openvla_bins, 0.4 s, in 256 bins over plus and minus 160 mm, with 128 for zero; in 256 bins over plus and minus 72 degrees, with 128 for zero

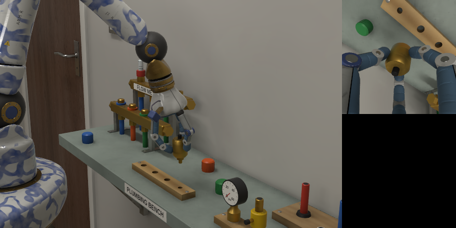R 21 75 1297, 27 91 31, -62 -9 78, 33, tips 0 -24 146, 22 13 146, -21 12 146. Base. Camera 541, 0 -96 -28

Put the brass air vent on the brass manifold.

130 76 180 127 116 127 32 128 129 128 127 127 127 129 128 128 128 128 128
